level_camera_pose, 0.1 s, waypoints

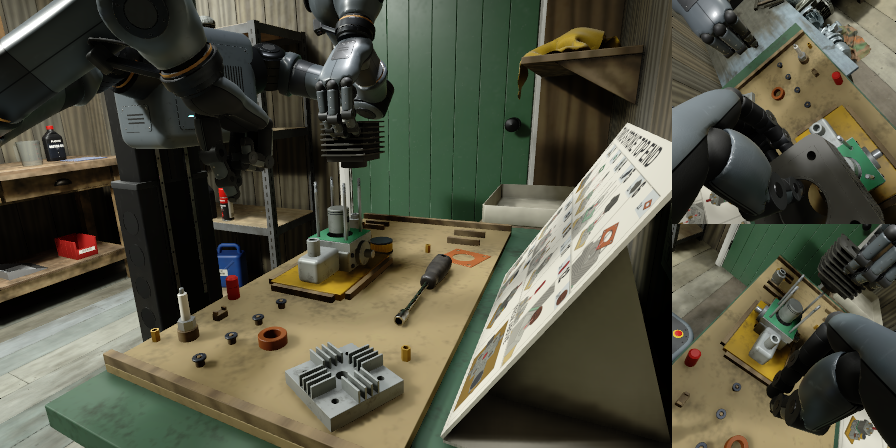R -130 87 510, 0 100 0, 49 0 87, 0, tips 14 38 123, 24 48 124, 6 44 69, -13 42 61. L 13 24 720, 14 96 24, 47 -28 84, 21, tips 17 -29 123, 25 -66 125, 6 -67 124, -14 -65 120. Base. Camera 301, -1 26 96, 100 5 0
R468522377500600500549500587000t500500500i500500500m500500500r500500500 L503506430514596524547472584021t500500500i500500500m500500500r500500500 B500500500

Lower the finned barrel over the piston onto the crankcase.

R467522378500600500549500587000t501504499i500501500r500499501 L499507428514596525547471583006t506459479i498526490m500513495r500506498
